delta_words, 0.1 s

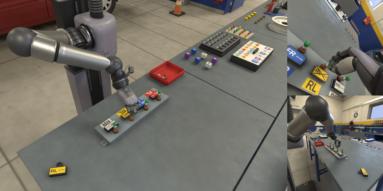R -22 600 558, 0 100 0, 65 0 -76, 4, tips 13 29 104, 20 46 105, 6 45 105, -9 36 47. Base. Camera 1524, 3 68 74, 100 -4 0

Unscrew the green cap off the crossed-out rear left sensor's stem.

R right 1 away 1 ccw 3 close 4t500511496i498494498m500495498r500500500 B500500500
